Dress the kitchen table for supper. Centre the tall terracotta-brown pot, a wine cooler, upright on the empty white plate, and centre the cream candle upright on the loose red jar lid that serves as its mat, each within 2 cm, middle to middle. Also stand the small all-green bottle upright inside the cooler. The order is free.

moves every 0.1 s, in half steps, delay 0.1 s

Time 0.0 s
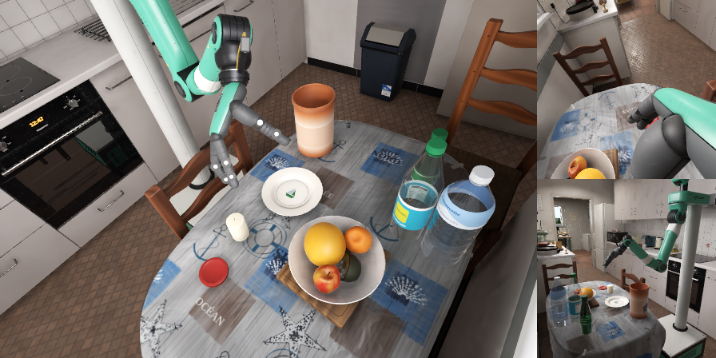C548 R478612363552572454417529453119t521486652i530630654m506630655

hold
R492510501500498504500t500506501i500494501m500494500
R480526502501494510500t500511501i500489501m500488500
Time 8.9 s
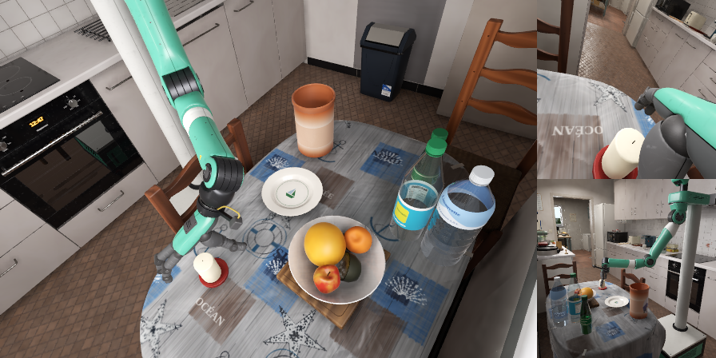C548 R435670333505599487406500466119t521457633i530654634m505659633

Rt501499497m500501499
hold
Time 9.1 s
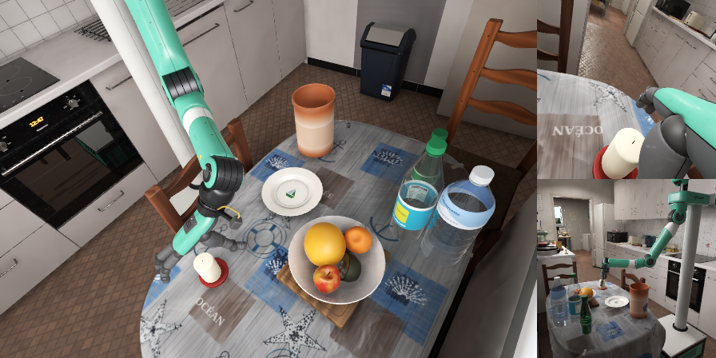C548 R435670333505599487406500466119t522456631i530659631m505660632

hold
R500476504
R503448510500498500500
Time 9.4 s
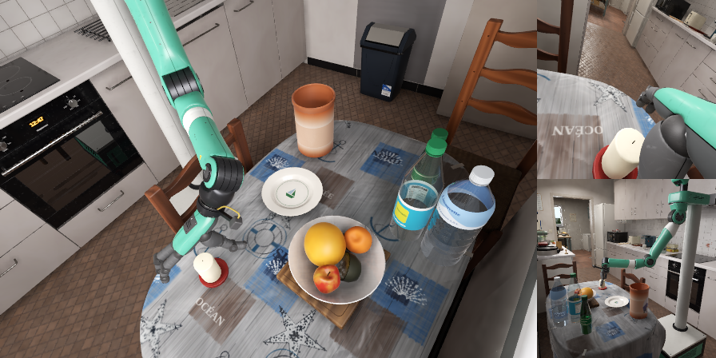C548 R435670333505599487406500466119t521456630i530660631m505660632

R507428525498496498500
R513420543496492499500
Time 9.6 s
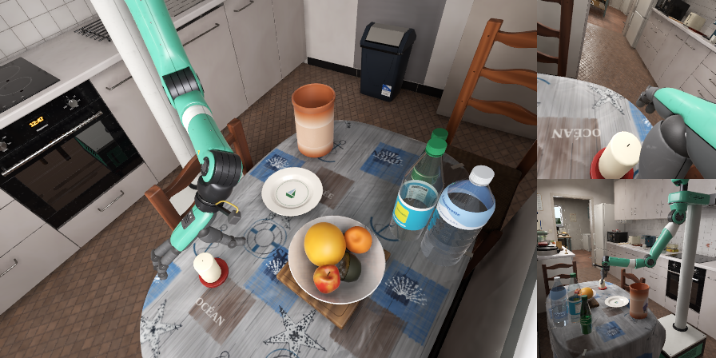C548 R435665334505599487406500466119t521456630i530660631m505660632

R522426564496488499500
R530438579496484497500
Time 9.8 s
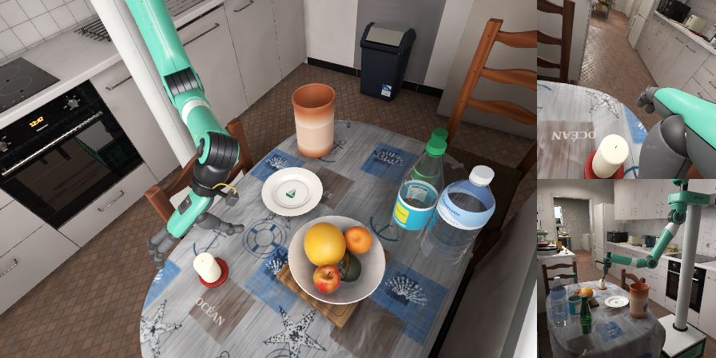C548 R437656339506599485407500463119t521456630i530660631m505660632

R535454590494482497500
R538468596494480497500
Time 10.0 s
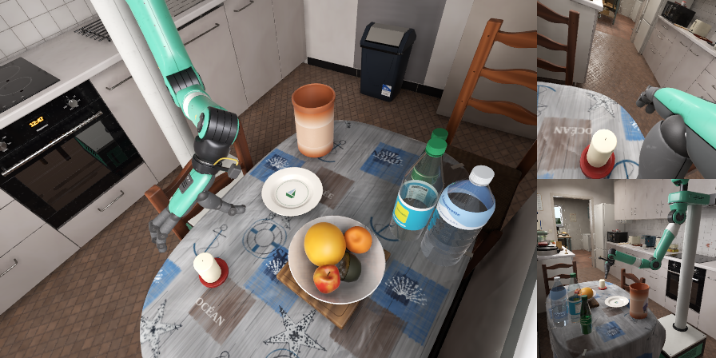C548 R440648347508598483409500458119t521456630i530660631m505660632

R541476600493480495500
R543480599493478495500
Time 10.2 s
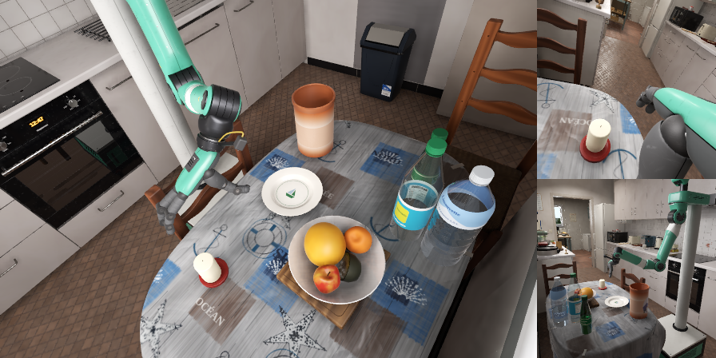C548 R444645358511598481413500451119t521456630i530660631m505660632

R544482597493478495500
R546482595493478493500
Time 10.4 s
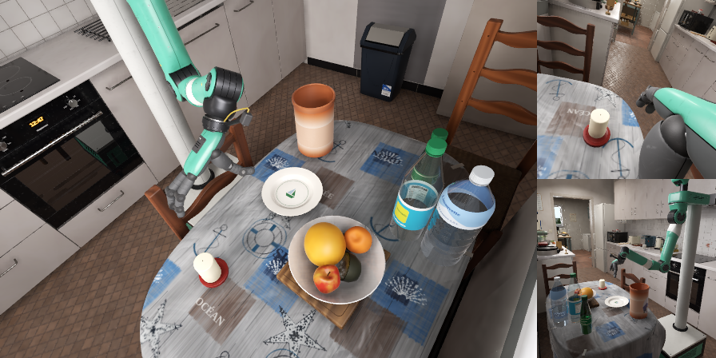C548 R449642369514597478417500444119t521456630i530660631m505660632

R550482595495478493500
R552482594495478493500
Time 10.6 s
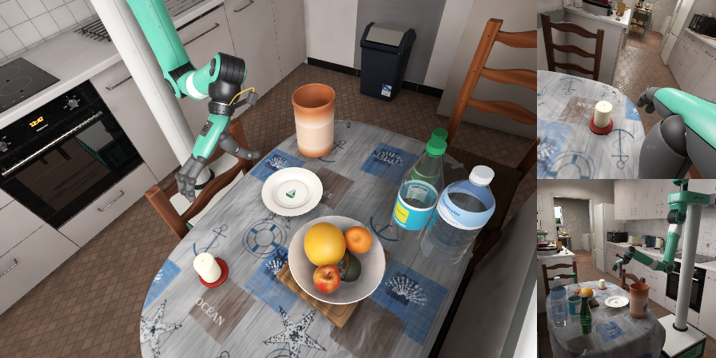C548 R454640379518595476422499438119t521456630i530660631m505660632

R556480592495476491500
R558480592495476491500
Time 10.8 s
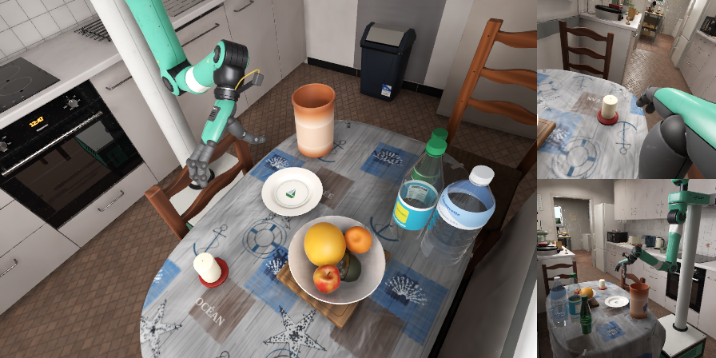C548 R460637390522594476427499431119t521456630i530660631m505660632

R560480589495476491500
R561480587495476491500
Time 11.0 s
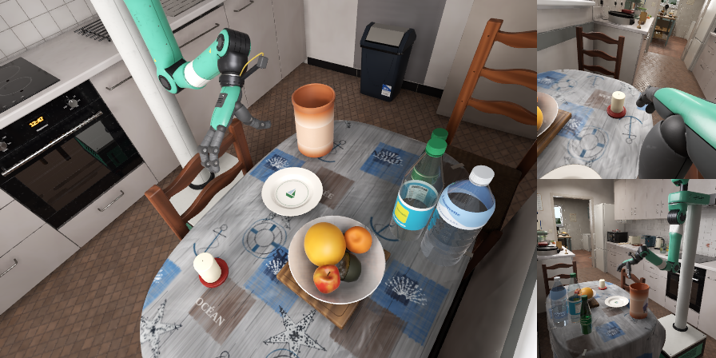C548 R467635400527593475434500425119t521456630i530660631m505660632

R565480585495476491500
R567480582497474490500
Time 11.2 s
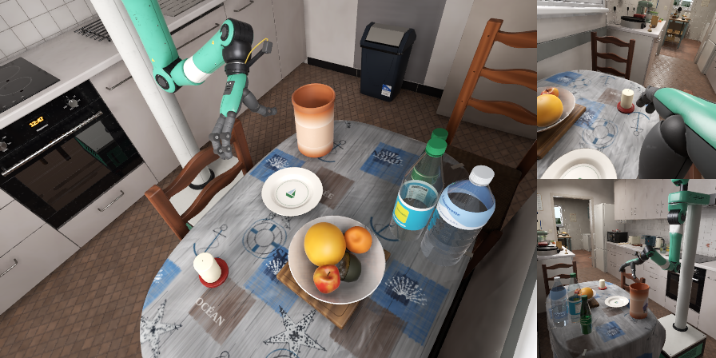C548 R473633409532591475440499420119t521456630i530660631m505660632

R569480582497474488500
R570480580497476488500
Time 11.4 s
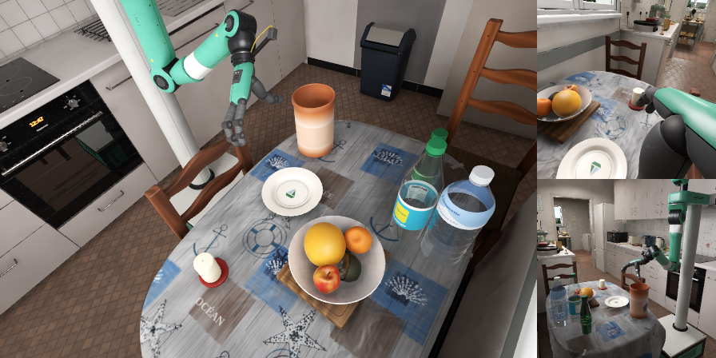C548 R481630418537590476448499415119t521456630i530660631m505660632

R572480578499474488500
R574480575499474488500
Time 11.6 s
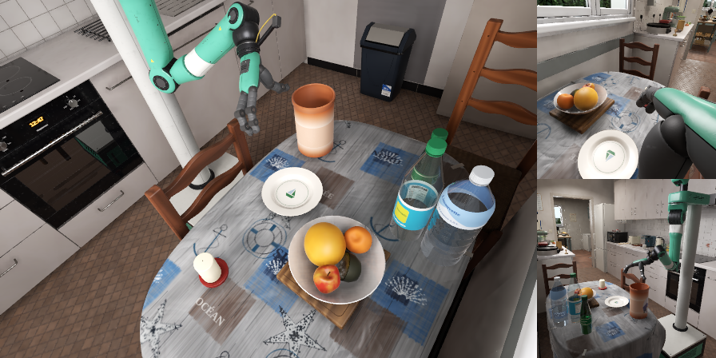C548 R489628427543588478456499410119t521456630i530660631m505660632

R571480570499476488500
R566482564499478490500
